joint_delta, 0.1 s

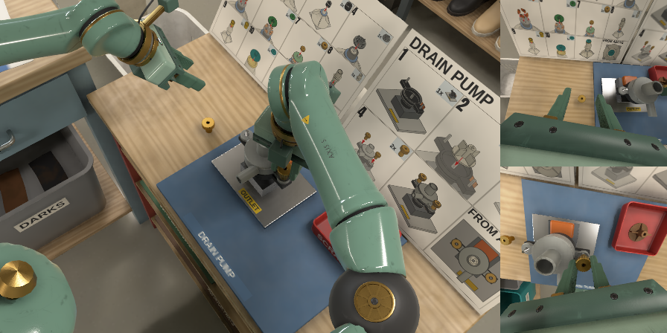R joints 118 2 -97 60 -111 109 15, 608 5 136, 0 1 -100, 12 -99 -1, 25. L joints 110 57 -82 105 -122 78 2, 638 245 181, 54 -26 -80, -43 -90 0, 46. Torso joints 180. Base. Camera 255 -184 831, 40 30 -87, 62 -78 2

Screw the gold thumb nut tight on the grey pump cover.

R490501518496479513767475 B500500500
